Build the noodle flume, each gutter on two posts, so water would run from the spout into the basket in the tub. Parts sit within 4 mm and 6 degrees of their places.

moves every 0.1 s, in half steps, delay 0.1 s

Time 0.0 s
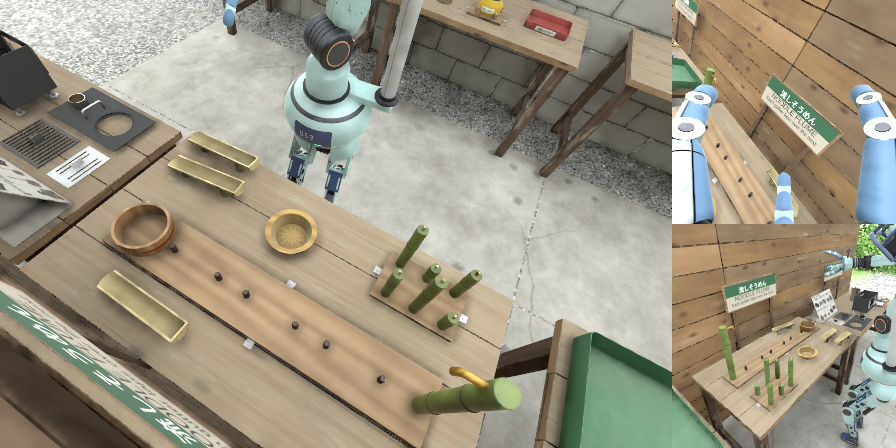C558 R472555397513507401401500487142t500418647i571541647m429541647e538542505

hold
Rt500498499i502501499m498501499
Rt500490495i509505495m491505495
Rt500481488i517510489m483510489
Rt500477483i521512484m479512484
Rt500482485i517510486m483510486
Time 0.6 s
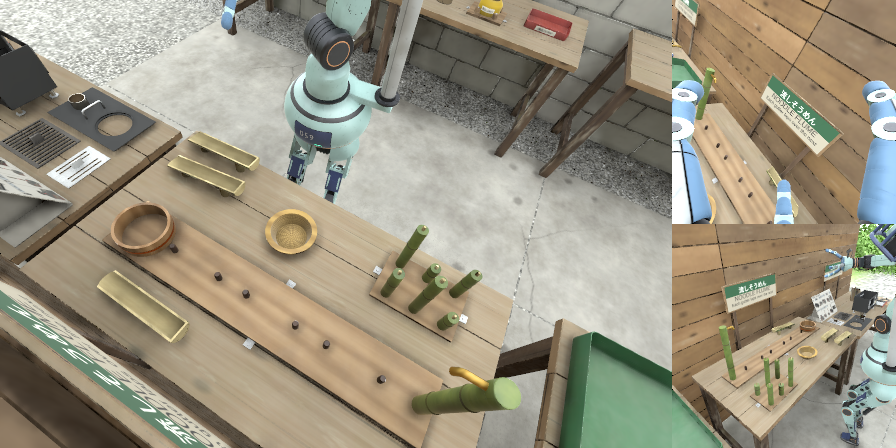C558 R472555397513507401401500487142t500404639i582547640m418547640e538542505

Rt500491491
Rt500497497
hold
Rt500501501i499500501m501500501
R502516496506500501500t500505504i495497503m505497503
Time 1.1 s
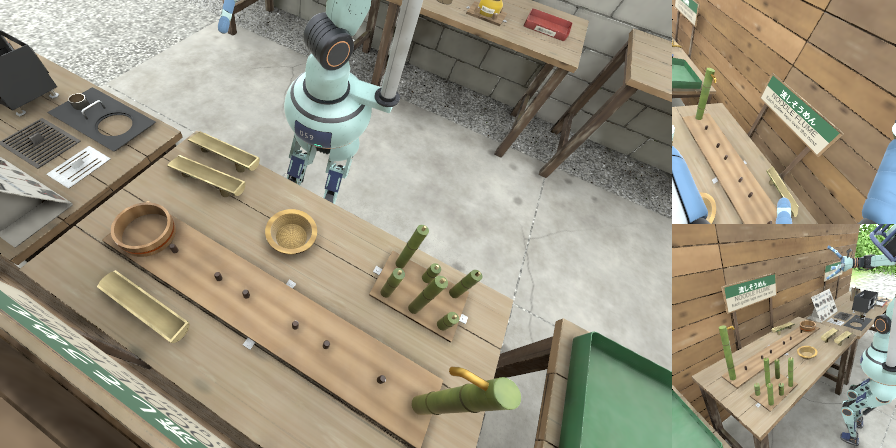C558 R472555397513507401401500487142t500391627i595555629m405555629e538542505

R505542492513500501500
R508566490519500504500t500504504i496497503m504497503
R512586485527500505500t500502502
R513600483531500504500t500507505i492496506m508496506
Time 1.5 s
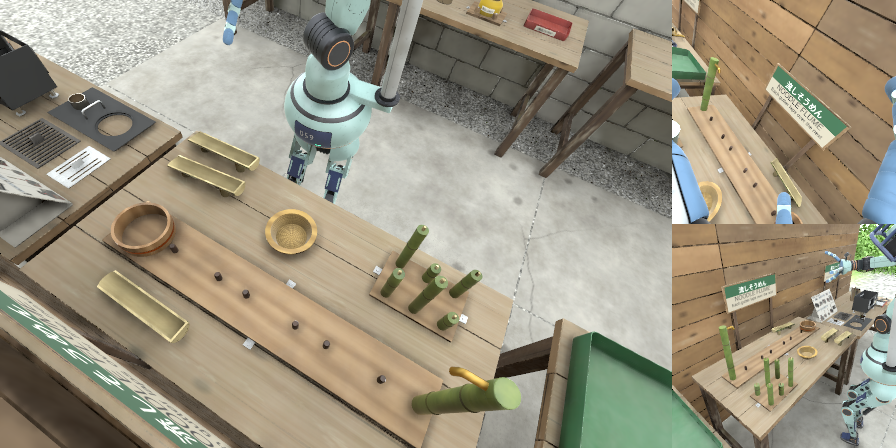C558 R473564396512515402401500487142t500396631i590552633m410552633e536541506

R513600483531500504500t500502501i499500500m501500500
R513602483532500506500t500507504i493496505m507496505
R513602483532498506500t500499500i501501499m499501499
R513602483531498504500t500499500
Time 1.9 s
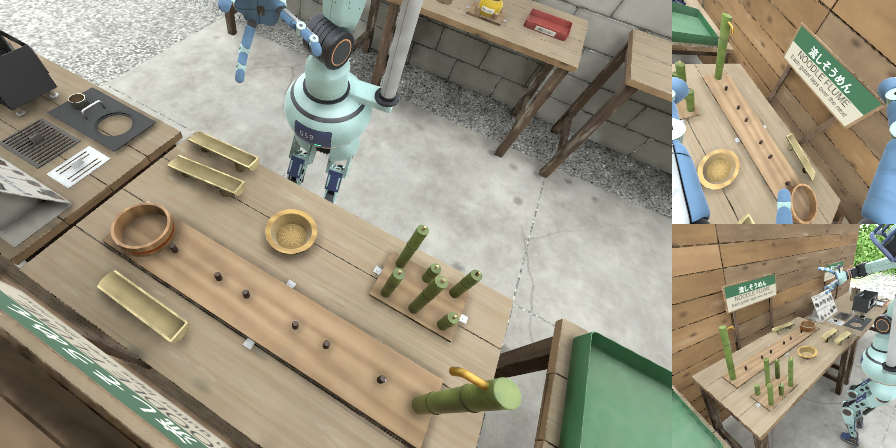C558 R476586392511538408401499487142t500401635i586550635m414550635e529540508

R513602483532500506500
R513602483532500506500
R513600483531500504500i501500499m499500499
R514602482531500504500
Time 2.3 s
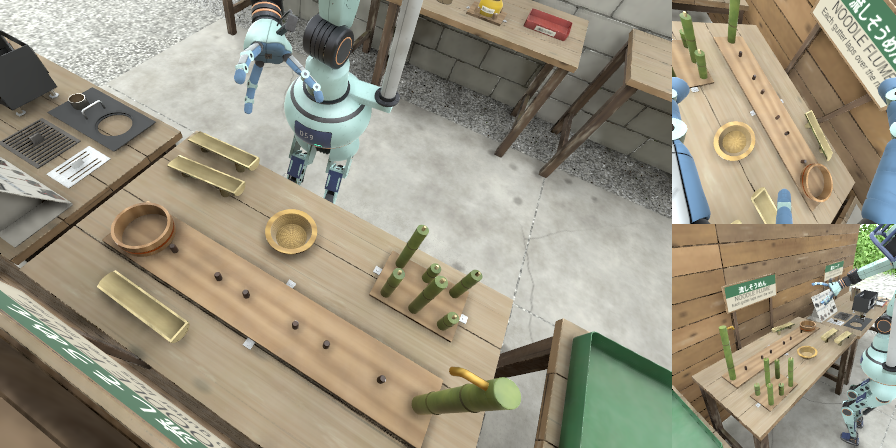C558 R479609389510558419401498486142t500400635i586550635m414550635e519538504

R514602482531498504500
R513602483531498504500
R513604483532498506500
R513600483531500504500
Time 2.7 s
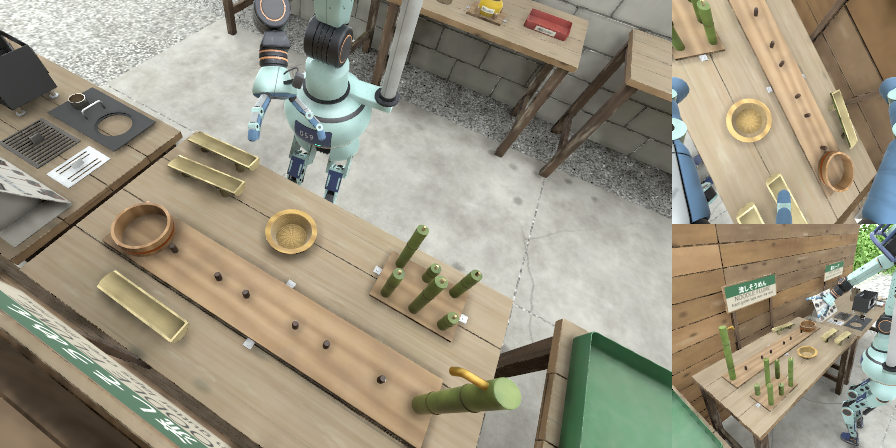C558 R482632385509576435401498484142t500400635i587550634m413550634e508537491

R512596481529500505500
R513594483528498504500
R511592484528498504500
R511592484528500504500
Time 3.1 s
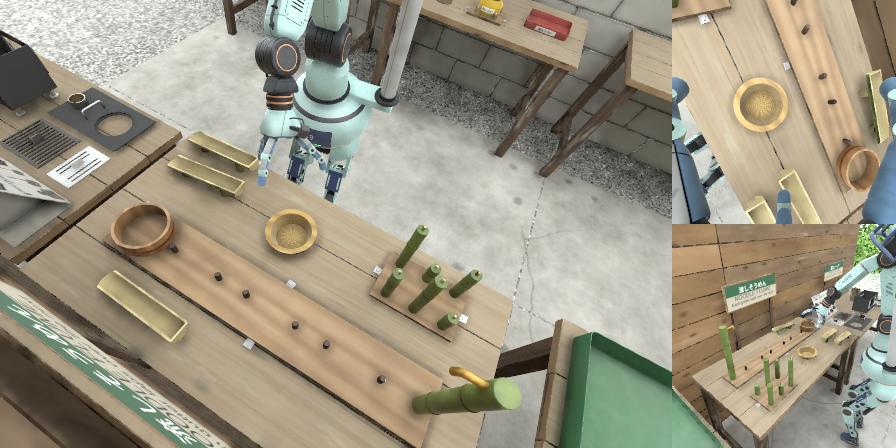C558 R485652382506587451401497483142t500400635i587550634m413550634e500540472

R511592484527500505500
R513598483529498505500
R513602483531498504500
R513600483529498505500
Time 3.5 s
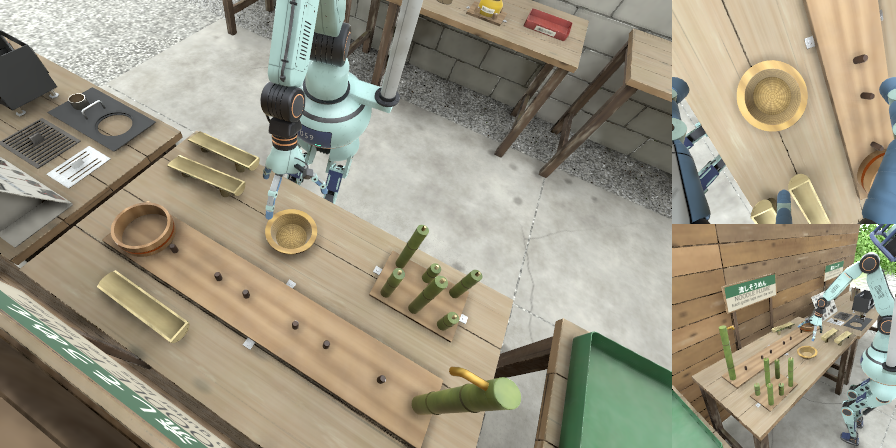C558 R488675379504597474402499481142t500400635i587550634m413550634e496549450

R513598483528498504500
R511584484524500504500
R509562487518500503500
R506538494510500501500
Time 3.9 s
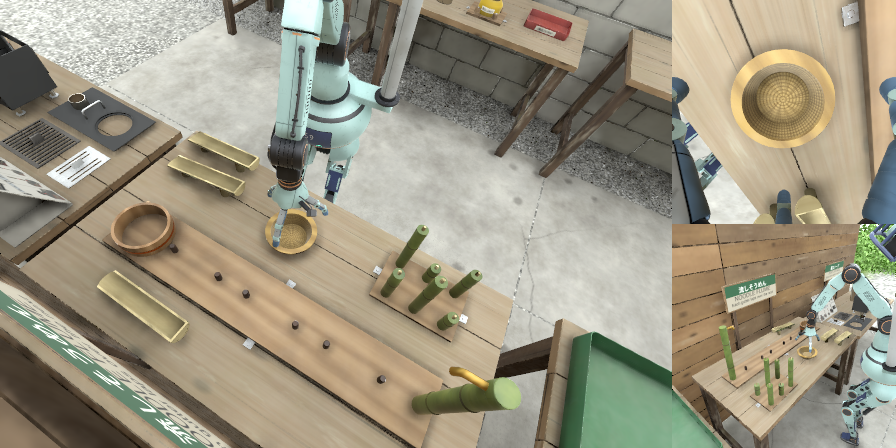C558 R490696375501600495402500480142t500400635i587550634m413550634e496564430

hold
hold
hold
R500504500
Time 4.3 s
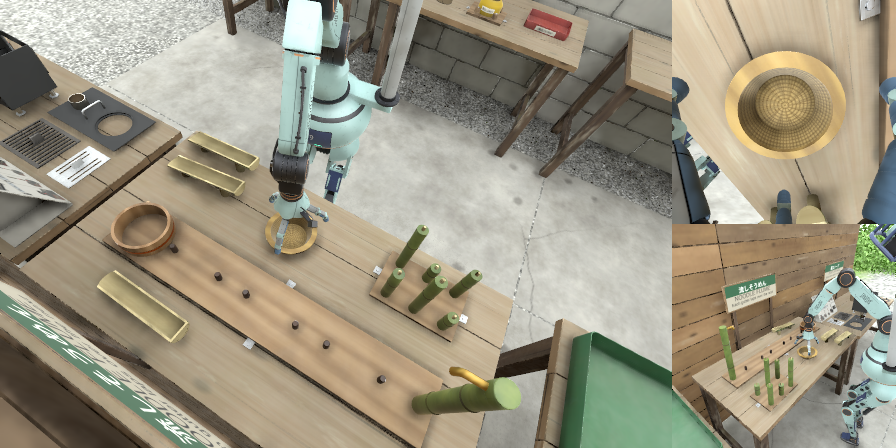C558 R491701375500600500402500480142t500400635i587550634m413550634e496568426

R497524499
R497544499t500507505i495497504m505497504
R497548499t500513509i490494508m510494508
R498544501t500513509i489494509m511494509
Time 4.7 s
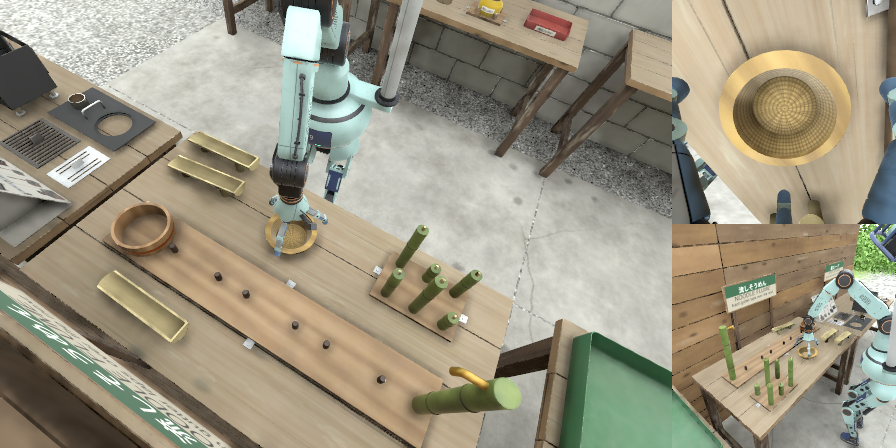C558 R491706375500600500402500480142t500401636i586550635m414550635e495571423

R498526501t500511507i490494508m510494508
Rt500509504i490494506m510494506
Rt500502500i488493504m512493504
Rt500500499i493496503m506497503
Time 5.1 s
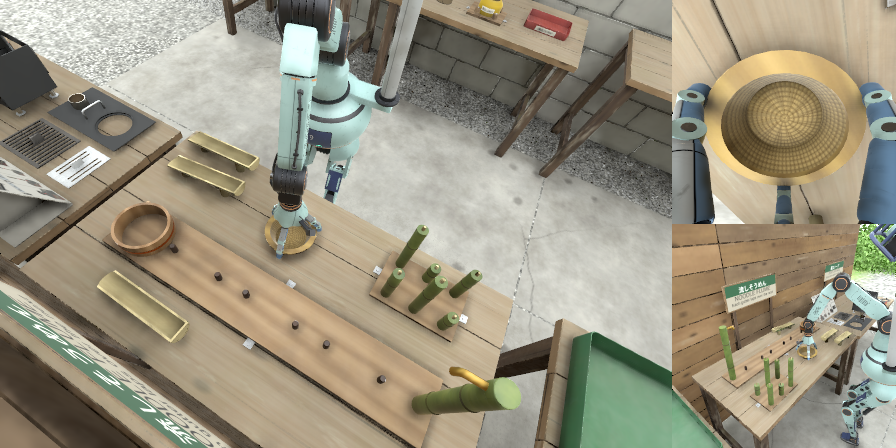C558 R490712375500600500402500480142t500415645i576544644m424544644e494575420

Rt500506502i488493505m512494505
Rt500514504i482491506m518491506
Rt500513504m518491506
Ri482490506
R500502500
Rm516491505
Ri483490506
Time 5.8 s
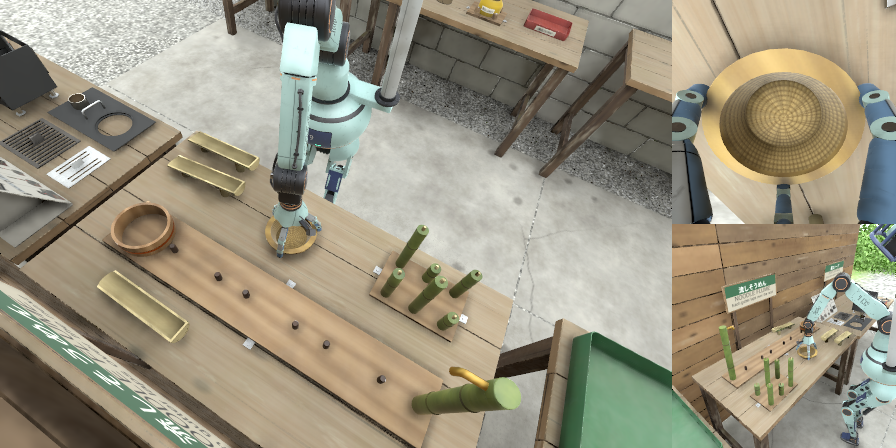C558 R490712375500600500402500480142t500415644i573542645m427541645e495575420

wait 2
R500480500
R500458500
R500452500
R500458500
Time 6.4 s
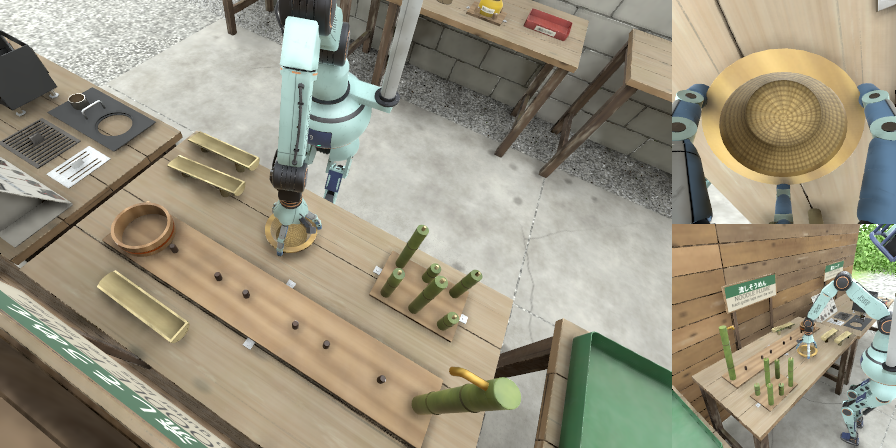C558 R490708375500600499402500480142t500415644i573542645m427541645e495572422

R500474500t500513504i484489506m515492505
hold
hold
hold
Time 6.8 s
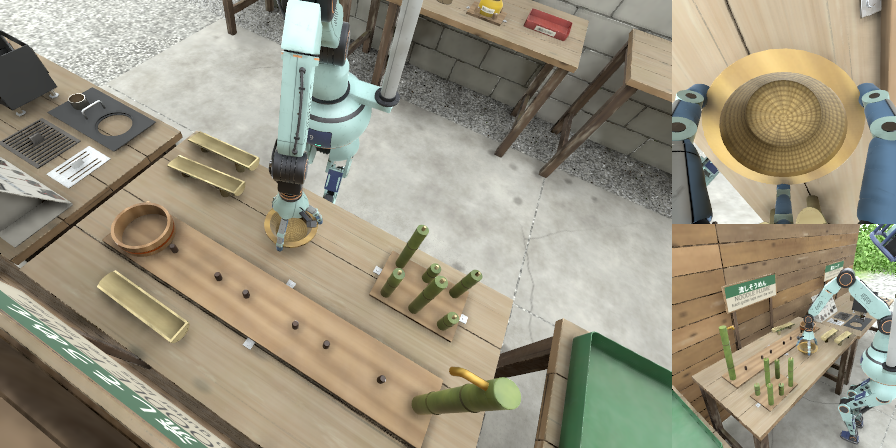C558 R490702375500600500402500480142t500415644i574541645m427541645e495569426

B502502500
B508508501
B515516503
B522524504
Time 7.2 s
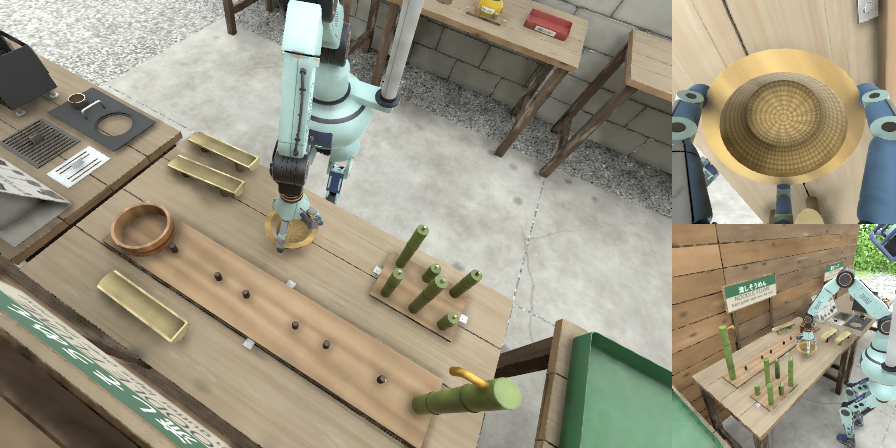C558 R492702373501600499402500480142t500415644i574541645m427541645e496569424

Rm514491505 B527529504
B529531504
B527528504
B524524504
